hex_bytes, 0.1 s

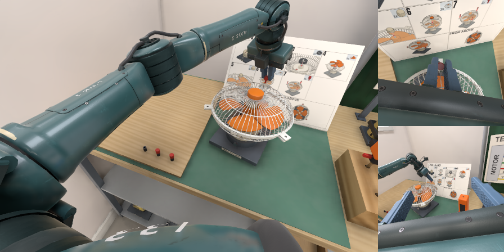R 423 88 73, -12 7 99, 99 -8 13, 110. L 258 285 527, 35 89 29, 68 -2 -73, 12. Base. Head 23 45. Camera 1343, 0 70 71, 100 0 0

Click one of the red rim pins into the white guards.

8008008008008008000007EB7F8844800800800FF0800800800800800
